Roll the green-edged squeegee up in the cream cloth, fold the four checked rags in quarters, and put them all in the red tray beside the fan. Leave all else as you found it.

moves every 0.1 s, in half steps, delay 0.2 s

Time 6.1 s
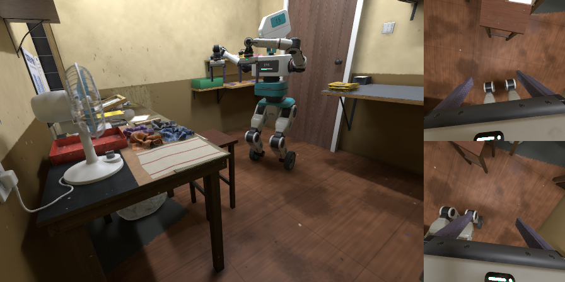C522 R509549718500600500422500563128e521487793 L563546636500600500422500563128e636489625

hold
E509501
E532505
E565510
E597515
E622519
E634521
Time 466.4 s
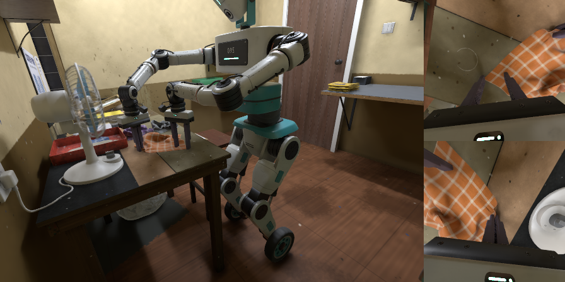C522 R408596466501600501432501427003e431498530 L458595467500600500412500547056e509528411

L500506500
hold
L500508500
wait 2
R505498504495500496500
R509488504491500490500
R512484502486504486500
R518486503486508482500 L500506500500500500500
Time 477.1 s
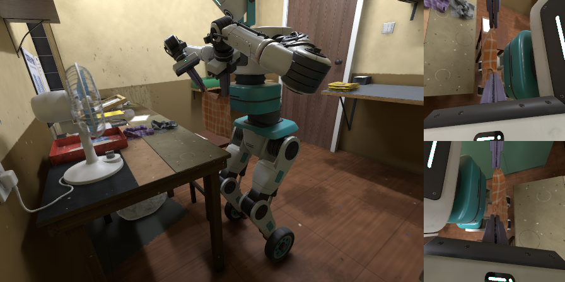C522 R487536501553582479418542461003e444482590 L510536464504583556570458558003e551510372

hold
hold
hold
hold
hold
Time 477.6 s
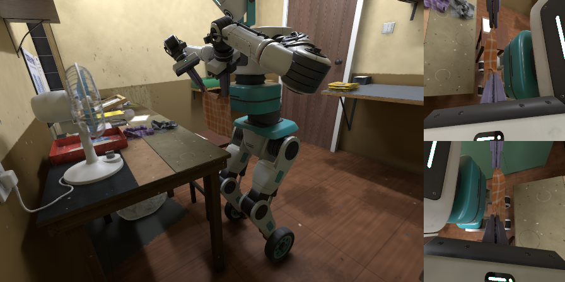C522 R487536501553582479418542461003e444482590 L510536464504583556570458558003e551510372

hold
hold
hold
hold
hold
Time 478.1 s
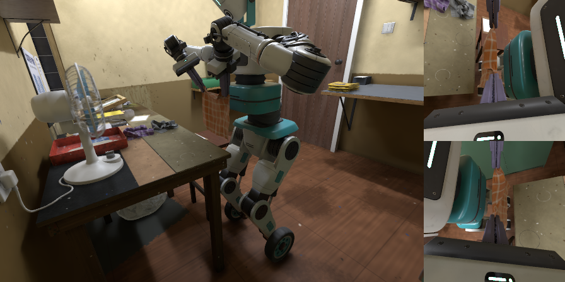C522 R487536501553582479418542461003e444482590 L510536464504583556570458558003e551510372

hold
hold
hold
hold
hold
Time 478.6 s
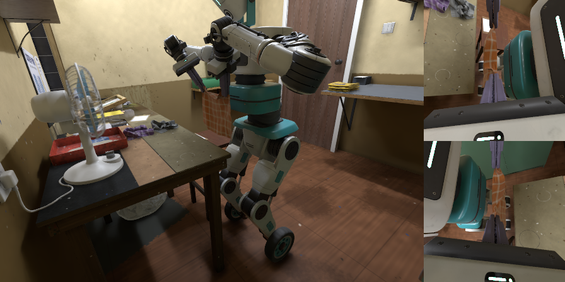C522 R487536501553582479418542461003e444482590 L510536464504583556570458558003e551510372

hold
hold
hold
hold
hold
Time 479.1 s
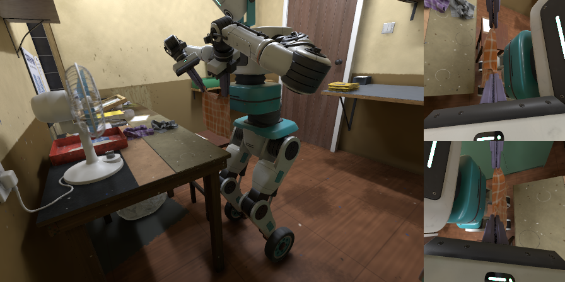C522 R487536501553582479418542461003e444482590 L510536464504583556570458558003e551510372

R499512497 L500512500
R499528497 L498528499
R496542499 L497542497
R494550498 L495548496
R491554495502502501500 L493554497498498499500
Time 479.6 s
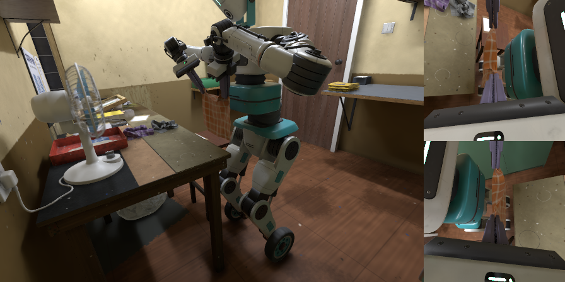C522 R487539500553582479418542461003e443483589 L510539464504583556570457558003e551512372

R488556493504504501500 L488556493497496497500
R481556493504506501500e491506484 L480558490497494497500
R476558491505506504500 L476558489495494496500
R475558488507506505500 L475558488495494496500
R473558487507508503500 L475558488495492496500
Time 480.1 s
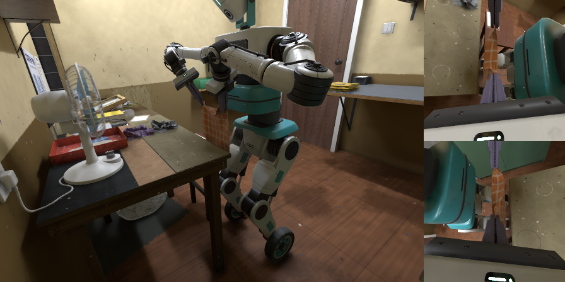C522 R484554499552583479417543464003e441487587 L507553462504583555567457560003e554519373

R465556484507512503500 L468556483493490495500
R458552482509514505500 L459552480491488495500
R451548477510514506500 L451548477490484494500
R445546475510516506500e484500459 L445546475490482492500e470502510
R444544474510518506500 L444546474490484492500
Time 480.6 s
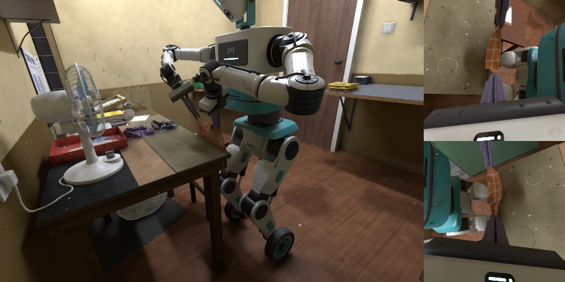C522 R475570495548586481413543475003e436490579 L498569458504586551560457568003e552524376

R442542473512516507500 L442544471488484493500
R441536469512516507500 L441536469488484493500
R438528465510516508500 L438526465489484496500
R436524465509514510500e490496453 L436522465489486496500
R435520464509512510500e492494450 L435520464487486495500
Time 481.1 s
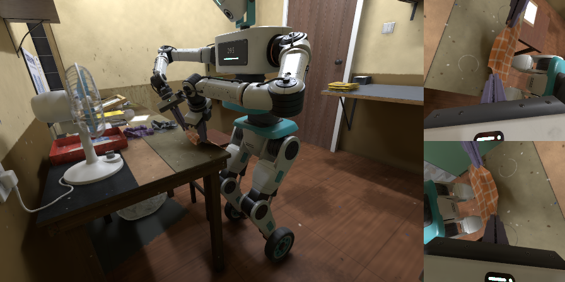C522 R460581487541590484409540493003e432491567 L483581451504590543545460580003e542526380

R433518461509512510500e493496450 L435520462486486497500
R437518463507512509500 L437518463488488498500
R439514464506510511500 L439514464487492499500
R443508465506508513500 L443510463487494499500
R445506464504506512500 L443506463487494501500
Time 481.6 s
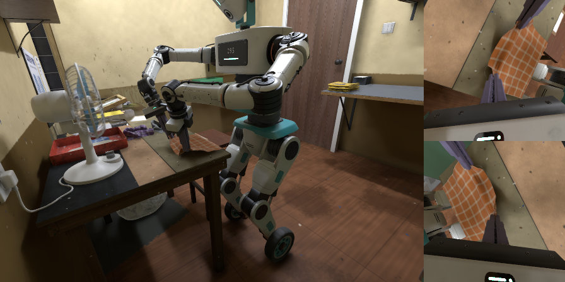C522 R442587477532594488406533507003e430492553 L465587441503594533533468589003e531524385

R447506465505504510500e502502451 L445504464489494502500
R457506473505504508500e503498458 L457504473491496501500
R470504482 L471504480494498500500
R484502492500502504500 L487502491496498500500
L494500498
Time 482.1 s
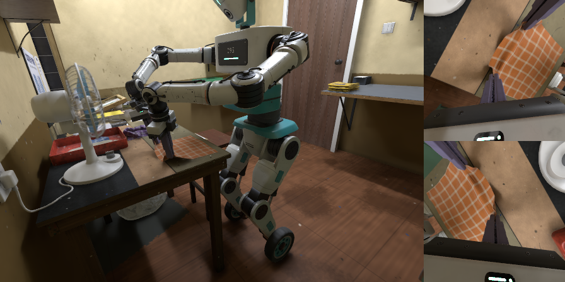C522 R428589468522597492404523514003e430493540 L450589432502597524529477593003e520521392

hold
hold
R500500500
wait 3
L502500501
hold
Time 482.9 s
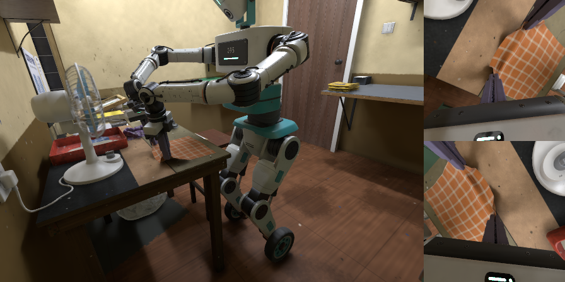C522 R426589467520598492403521515003e430493539 L448589430502598522528479594003e519521393

hold
hold
R503488503497494501500 L506488502499506502500
R507476505495488502500 L509476505500512506500
R510468506491484501500 L510468506505516510500
R514468508486482497500 L514468508508518512500
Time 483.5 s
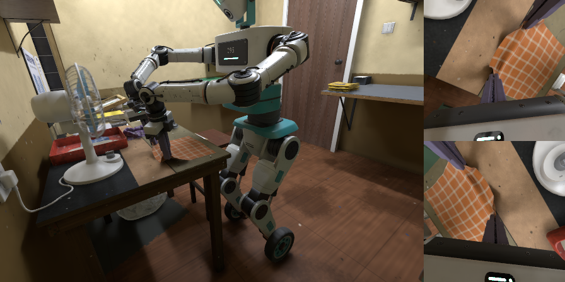C522 R426589467520598491403521513003e430492540 L449588431502598522530479593003e520520393

R515476510481480493500 L516476508514520514500
R515486510478480489500 L513484509518520515500
R513490509478482489500 L513488509520518514500
R513488509478482489500 L515490510518518515500
R517490511479482494500e504510545 L519492512514518518500e541510477
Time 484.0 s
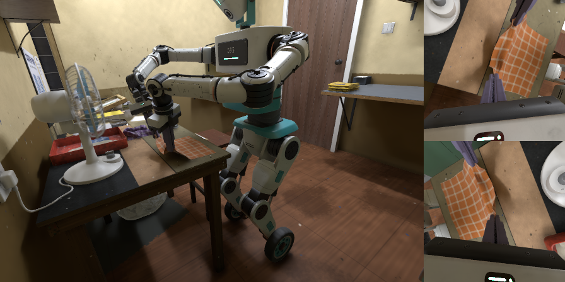C522 R430582470526595481403525493003e430492551 L453581433494595531548475584003e528521386

R519492512477482500500e506506545 L521492512509518521500
R521494512476482506500 L523496513505518521500
R522496515477482508500 L522496515504518523500
R522496515477482508500 L522496515501518524500
R522496515476482508500 L523496513501518526500
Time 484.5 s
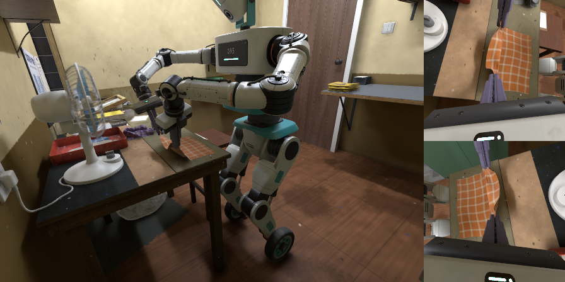C522 R434579473533588467407523471003e431495564 L458579436484589543566477572003e539525380

R522496515476482508500 L524496516503518525500
R523496513477482510500 L524496516501518524500
R523498513479482511500 L522498515500518523500
R522498515480482514500 L524498516496518522500
R523502518485484518500 L524502516489518522500
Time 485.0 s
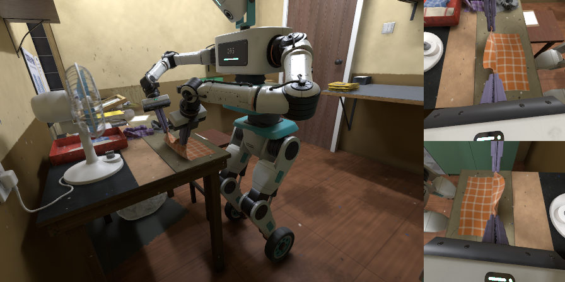C522 R441578477532582453413506452003e435499578 L464577440471583548581494559003e552528377

R524504516489486524500 L525504514485516522500
R524506516491486524500 L527506515484514520500
R522504515489486524500 L524504516482514519500
R522504515489486524500e518494531 L524504516481514521500
R524504516490486526500 L524504516481514521500
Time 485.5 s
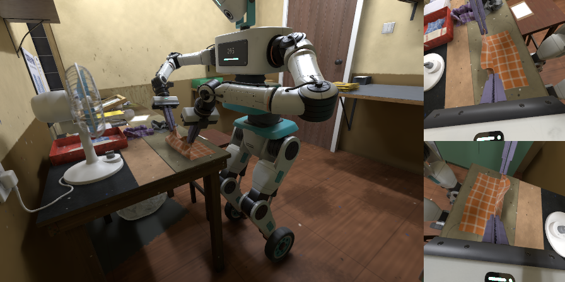C522 R447579481524580446422483440003e440500588 L471578444462580545588517545003e561528375

R523506513492486527500 L522506515480514518500
R521510512496486526500 L520510514478516513500
R517512511499486525500 L519512512477516510500
R515514510501486526500 L517514511475514510500
R517516511503486527500 L517514511474514511500
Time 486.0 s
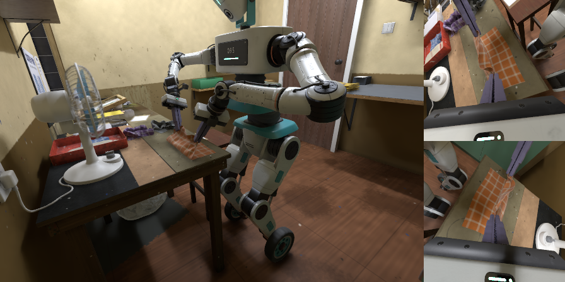C522 R453580485512580442438460432003e445500594 L477580448453581536588539527003e566529375

R515514510503486527500 L517514511477514510500
R512510509500488522500 L513510509482510508500
R507506505501492515500 L509506505485508505500
R504504501 L504504501
hold
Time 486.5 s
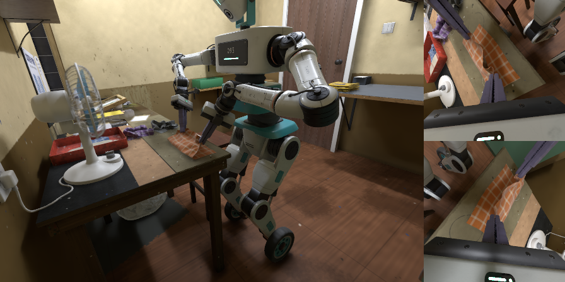C522 R457584487500582443458449425003e446502595 L482583451449582524586551506003e564532377

R499500502500500500500
hold
R500500500
hold
hold
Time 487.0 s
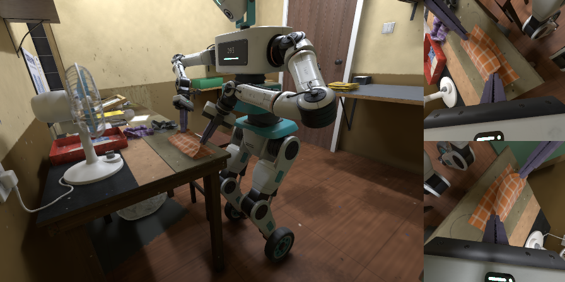C522 R458584488498582444461448425003e446503595 L482583452449583522585552503003e563533377

hold
R505502504500496504500 L504502501496502500500
R509504505503494510500 L509504504491506501500
R512506509506492513500 L512504507487508501500
R512508509505490515500 L512508507484510502500
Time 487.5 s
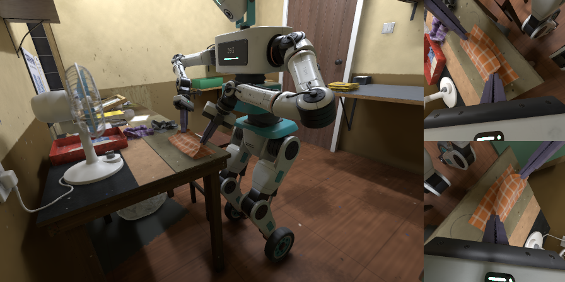C522 R458584488497583444463447424003e446503595 L483584452449583521585552501003e563533377

R507512505505490515500 L507512505484510502500
R500516500504492512500 L502518501487508501500
R496518499505494510500 L497522497489506500500
R494518498503494510500 L497520497490506498500
R497516497503496508500 L497516497492504499500
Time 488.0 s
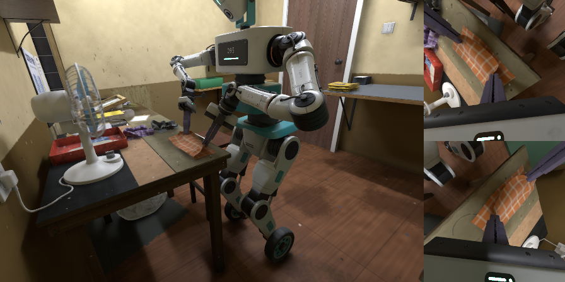C522 R460588489491585447476447419003e444505592 L485587453449585514584553487003e559535379

R499510497502496505500 L498510499496504500500
R498504499 L500506500497502501500
hold
hold
hold
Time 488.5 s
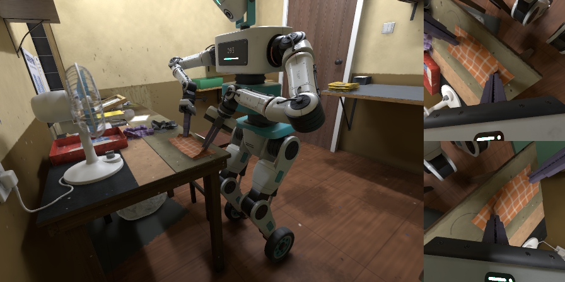C522 R459591489489585448482447417003e442507589 L484590452449585511583552481003e557537380

R500500500500500500513 L500500500500500500514
hold
hold
hold
hold
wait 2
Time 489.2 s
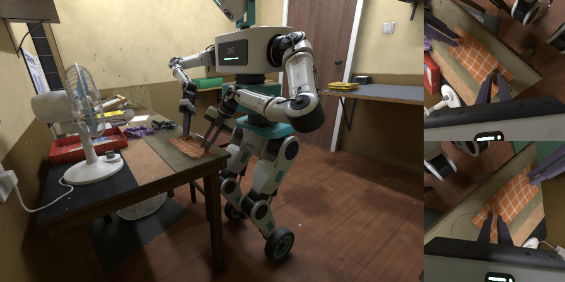C522 R459591489489585448481447417016e442507589 L484590452449585511583552481017e557537380

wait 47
R500500504501500498500 L504500500503500499500
R502502511502500494500 L510500497506500496500
R505502519502500488500 L519500496509500493500
R508500524504500484500 L526498495512502492500
R508500529504498484500 L528498494514502491500
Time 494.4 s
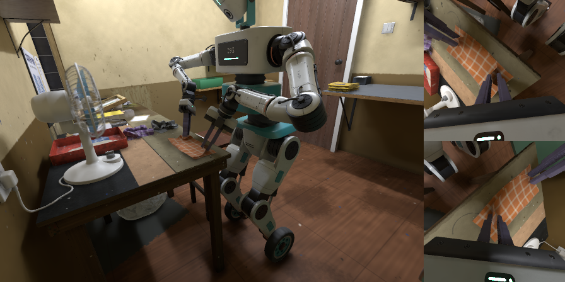C522 R459591490490586449480448417016e443506591 L485590452450586513584551483017e558536380

R508500529503498482500 L530500494515500489500
R509502531503500482500 L530500494515500489500
R507500531505500482500 L530500494515500489500
R506496528507502481500 L528496494514500486500
R503488525512504481500 L523490490512496481500
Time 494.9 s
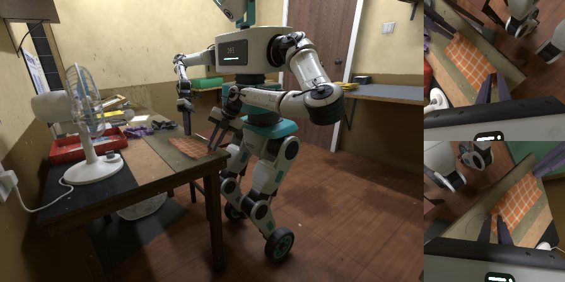C522 R462591498505587452473454415016e449502599 L493590451459588524589545488017e568530375

R498482521515508482500 L520482488509492478500
R498478516519510484500 L518478488507490477500
R496478509518514486500 L511478483506488479500e488476491
R489478500514520491500e483486483 L502478477501486485500
R484480496513526494500e484486485 L497480473500484489500
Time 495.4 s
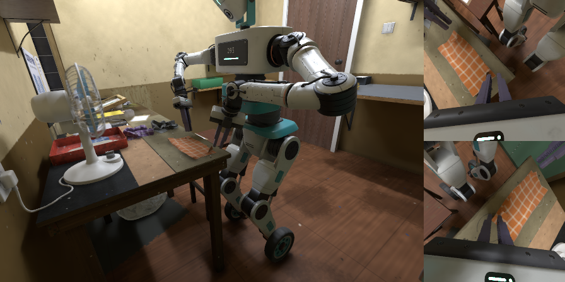C522 R462587504517591461462470413016e450500601 L499587448473591532595530497017e570524373

R485480494512528496500e485490483 L497480473499482491500
R484480492510526495500e487490484 L496480473499482491500
R484480492510526495500e486488482 L496480473499482491500e499492497
R485482494512526496500 L496480471499482491500e500490496
R486480492512526496500 L496480473499482491500e498486495
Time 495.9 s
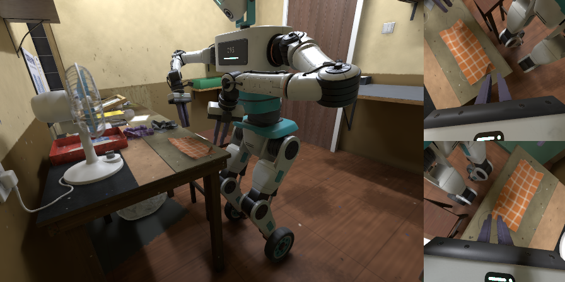C522 R459581503515594469441483421016e446496596 L499581441478593529597519512017e570519371

R486478492510526495500 L496480473499484491500
R486480492510526495500 L496480473499484491500
R488484493510524495500 L497482475498484493500
R491488495508518497500 L498488482500488496500
R494492498 L497492490501494498500
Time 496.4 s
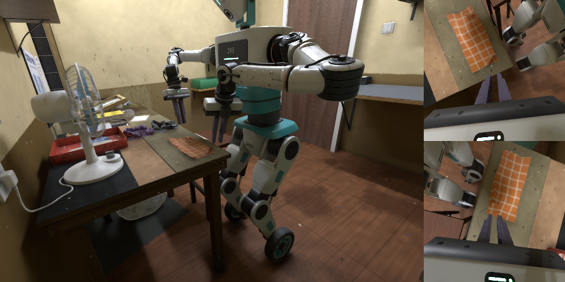C522 R455576501512596475422494437016e443493591 L498575433482595525595511529017e569515370

R498496499500502500500
R500498500500502500500 L500500500
R500500500
hold
hold
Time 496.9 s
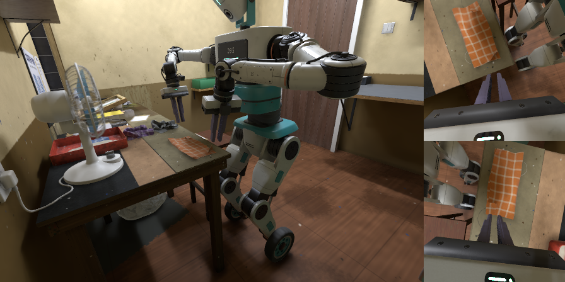C522 R453574501512597478417497444016e441492589 L497573431483595524594509534017e570514370

R500504494503506499496 L504498491498498499500
R501508485504514500500 L505496482499496497500
R503512480506522500500 L506494472499496497500
R505514476506526500497 L510494468499496497500
R504514472506528500500 L511494466499494497500
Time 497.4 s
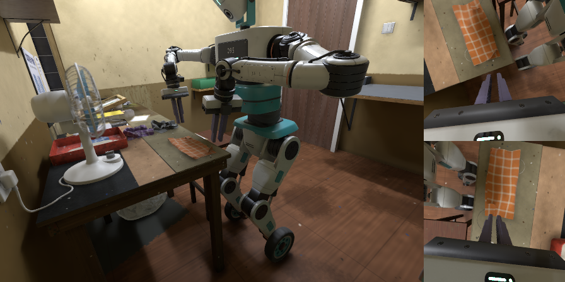C522 R453575499511597479413499451012e440492586 L498573428483596523593508536017e571513370

R504514472508528501497 L509492465499494497500
R506514474508530501500e480490447 L509492465499494497500
R504514474506530500500 L512492464497494497500
R504514472507528498500 L512492464497494497500
R506514472509528499500 L511492466499496497500
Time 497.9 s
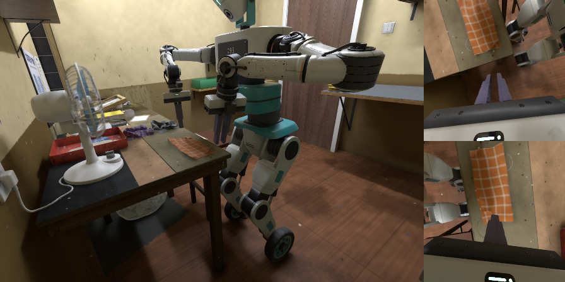C522 R455579491505599484403501476000e434491573 L501571419484596521591506541017e577510369

R506516474508530501500 L509494465499494497500
R505518476508530501500 L509492465499494497500
R502524479511528500500 L509492465497494497500
R500530483511526500500 L511492466498494495500
R501532485510524502500 L511494466500494496500
